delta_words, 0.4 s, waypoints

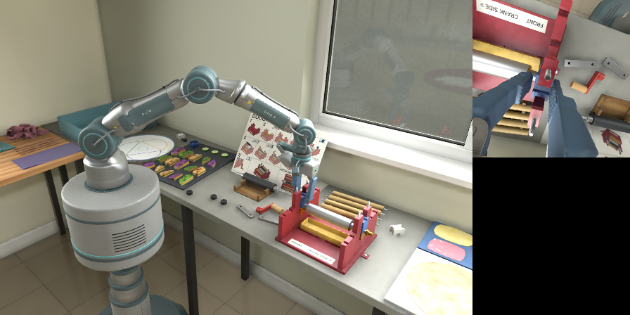R 225 707 1160, -1 100 0, -75 -1 66, 34. Base. Camera 838, 0 43 90, 100 0 0

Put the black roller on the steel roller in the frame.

R right 1 up 17 tipaway 0 B500500500
